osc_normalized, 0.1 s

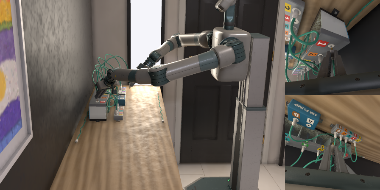R 641 -265 179, 65 30 -70, -43 91 0, 10. L 850 -56 154, 46 -55 -70, 77 64 0, 10. Base. Camera 596 2140 827, -1 -96 -29, -100 1 1

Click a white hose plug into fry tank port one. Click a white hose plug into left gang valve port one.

[0.000, 0.000, 0.000, 0.000, 0.000, 0.000, 1.00, -0.002, -0.005, -0.018, 0.000, 0.000, 0.000, 0.99, 0.000, 0.000, 0.000]
